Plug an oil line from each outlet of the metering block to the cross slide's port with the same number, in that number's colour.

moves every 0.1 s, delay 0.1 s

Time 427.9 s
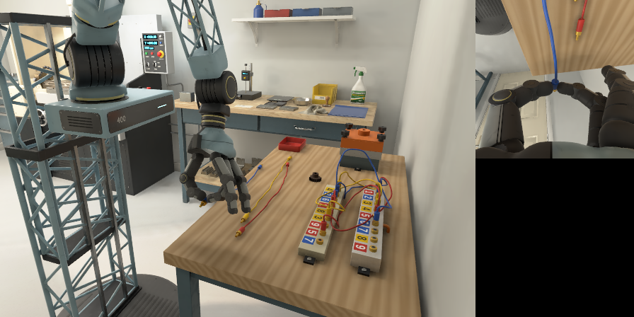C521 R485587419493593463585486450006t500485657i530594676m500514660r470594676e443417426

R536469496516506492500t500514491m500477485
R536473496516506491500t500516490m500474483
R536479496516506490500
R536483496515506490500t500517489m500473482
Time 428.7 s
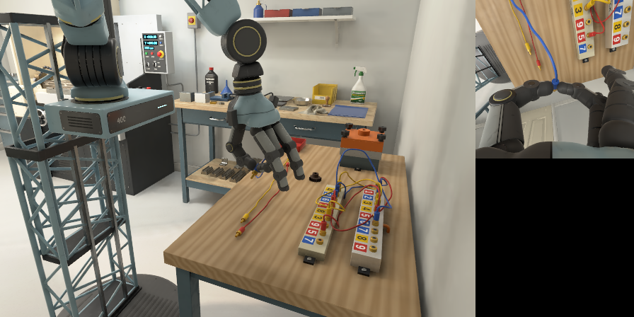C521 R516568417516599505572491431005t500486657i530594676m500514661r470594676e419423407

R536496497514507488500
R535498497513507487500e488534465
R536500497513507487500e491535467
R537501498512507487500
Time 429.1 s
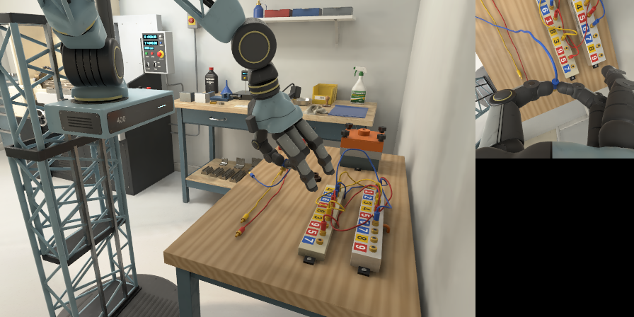C521 R531567416534592520563494423005t500485657i530594676m500514661r470594676e415436392

R537503498512507486500
R538505498511507486500
R539507498511507486500e501546472
R541509499511507486500e504549474
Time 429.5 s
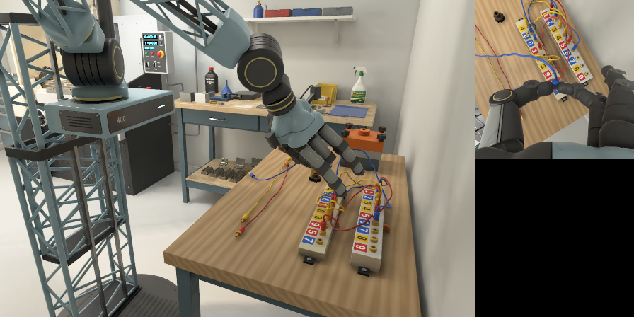C521 R546567415551581530555496417005t500485657i530594676m500514661r470594676e414450382

R542513498510508485500e507553475
R543516498509508485500e510557477
R543521499509507486500e514560480
R541525500508507487500e517563484
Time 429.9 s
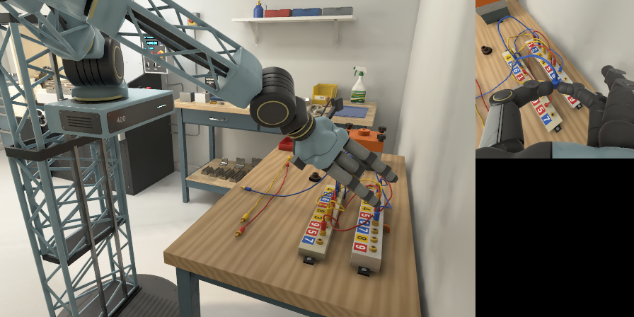C521 R565571414569564534546498411005t500485657i530594676m500514661r470594676e418471372

R533530500506506489500e513562487
R525532500504505492500e512557491
R516531500502503495500e510545495
R510529502e510534498
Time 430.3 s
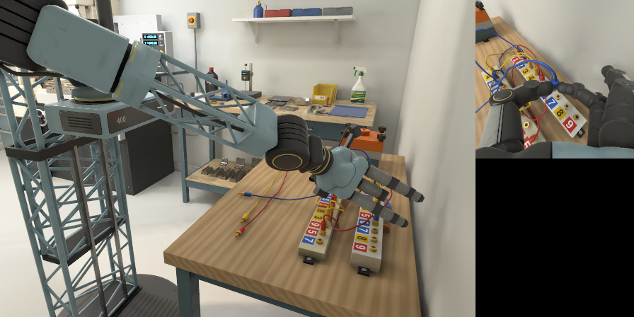C521 R579582414580550533538500408005t500485657i530594676m500514661r470594676e424496367

R505524501m500474482e505521499
R502516501t500515490i500499501m500476485r500499501e504511500
R500509501t500512492i500496502m500481488r500496502e502506500
Rt500508495m500487493e501502500
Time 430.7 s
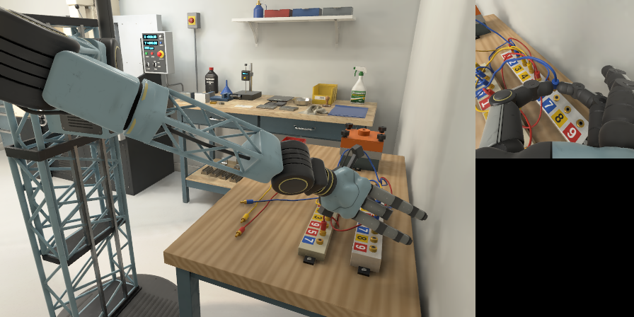C521 R582592414581548533538500407005t500486657i530594676m500514661r470594676e426508366

Ri500498501r500499500e500499500
R500500500i500501499r500501499e502496501
Re500498500
hold
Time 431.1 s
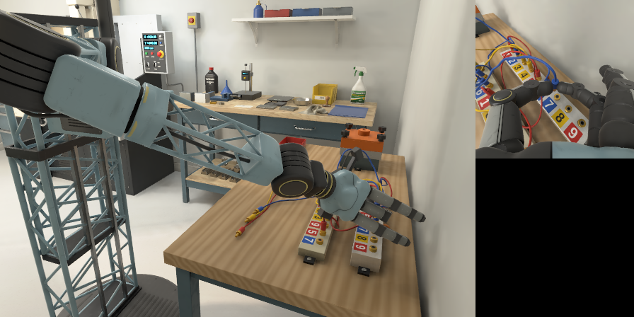C521 R582593414581548533537500407005t500485657i530591678m500514661r470592677e426508366

Rt500509494i500502499r500502499
hold
hold
hold
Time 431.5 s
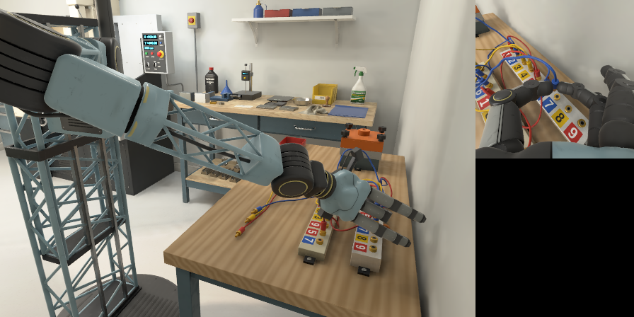C521 R582593414581548533537500407005t500485657i530593676m500514661r470593676e426508366

hold
hold
hold
hold
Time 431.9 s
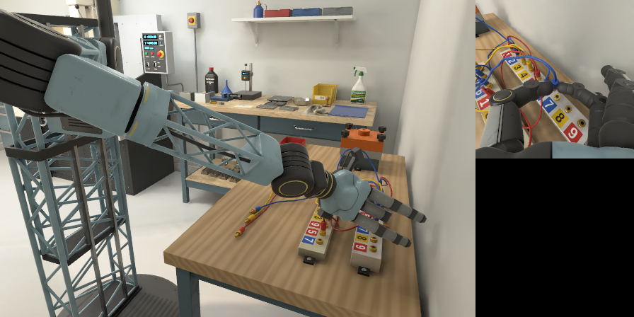C521 R582593414581548533537500407005t500485657i530594676m500514661r470594676e426508366

hold
hold
hold
hold
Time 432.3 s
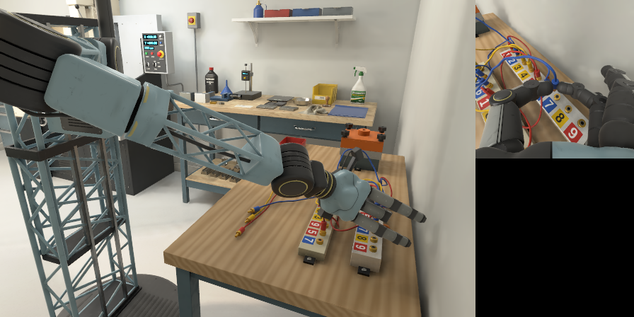C521 R582593414581548533537500407005t500485657i530594676m500514661r470594676e426508366

hold
hold
hold
hold
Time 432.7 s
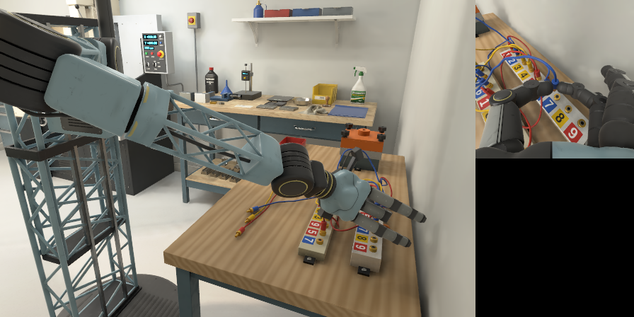C521 R582593414581548533537500407005t500485657i530594676m500514661r470594676e426508366

hold
hold
hold
hold
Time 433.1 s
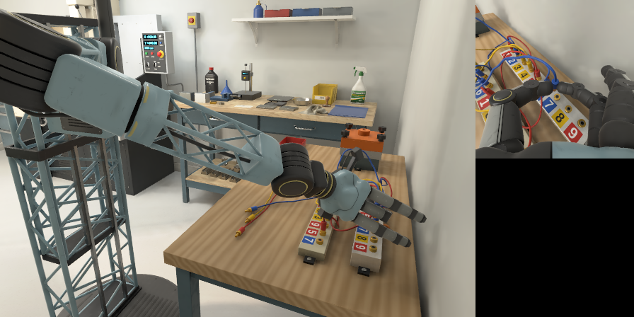C521 R582593414581548533537500407005t500485657i530594676m500514661r470594676e426508366

hold
hold
hold
hold
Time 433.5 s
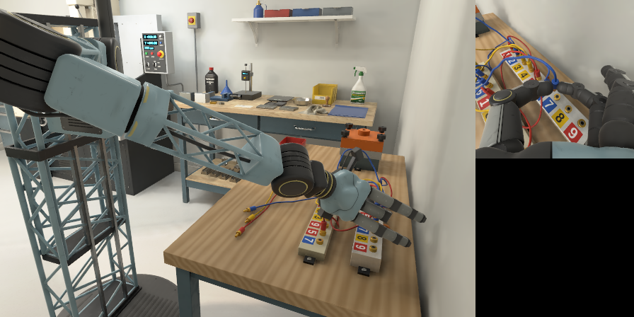C521 R582593414581548533537500407005t500485657i530594676m500514661r470594676e426508366

hold
hold
hold
hold
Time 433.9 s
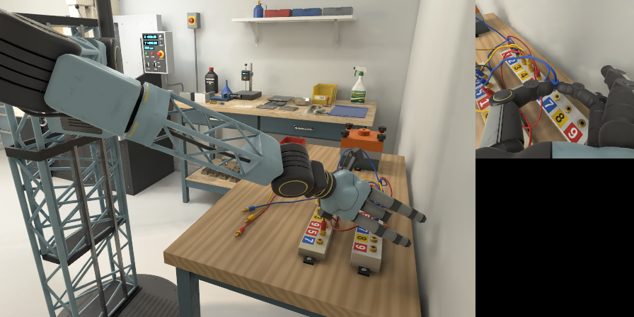C521 R582593414581548533537500407005t500485657i530594676m500514661r470594676e426508366

hold
hold
hold
hold
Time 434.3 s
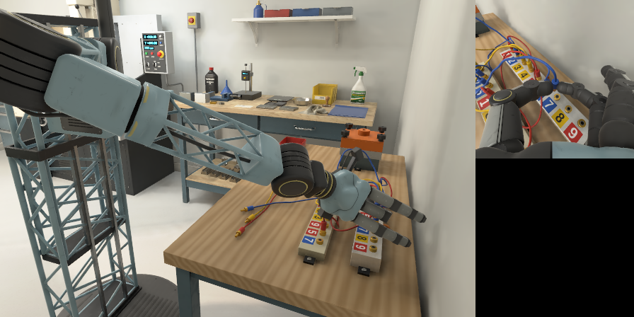C521 R582593414581548533537500407005t500485657i530594676m500514661r470594676e426508366

hold
hold
hold
hold
